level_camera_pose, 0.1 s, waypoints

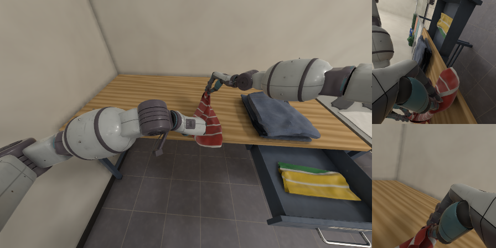R 141 398 704, -47 85 25, -27 -41 87, 0, tips 20 44 154, 31 61 154, 6 63 155. L 27 413 381, -1 76 65, -100 0 -1, 0, tips 19 -52 154, 29 -65 155, 5 -64 155. Base. Head 5 45. Camera 1329, 0 71 71, 100 0 0
R535600426453585525473459587000t500500500i500500500m500500500 L507603345499576565400500499000t500500500i500500500m500500500 B500500500 E500500

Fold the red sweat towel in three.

Rt505534486i497480491m501488494 L506604345499577564400500499000t506468486i499521491m501510495
